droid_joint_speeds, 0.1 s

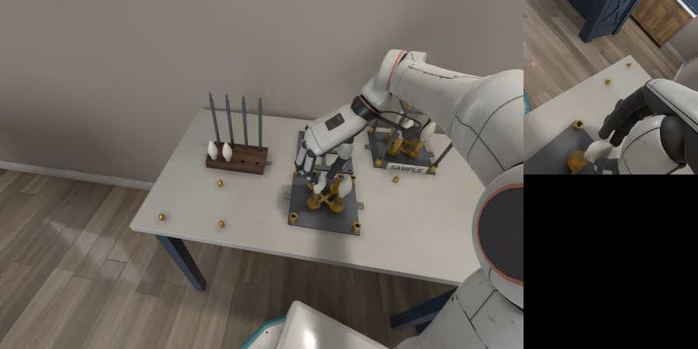R joints -17 11 98 1 100 -144, 465 232 992, 5 -7 -100, -55 83 -8, 27, tips 22 42 177, 34 90 178, 9 91 178, -14 57 94, -30 56 84. Torso joints 424. Base. Head 27 49. Camera 11 192 1487, 58 29 -76, 45 -89 0

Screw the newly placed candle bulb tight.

[0.01, -0.01, 0.04, 0.01, -0.02, -0.01, 0.85, 0.003, 0.046, 0.001, -0.010, -0.042, 0.000, 0.000, -0.049, 0.000, 0.000, 0.000, 0.000, 0.000, 0.000, 0.000, 0.000, 0.000, 0.000, 0.00, 0.00, 0.00]
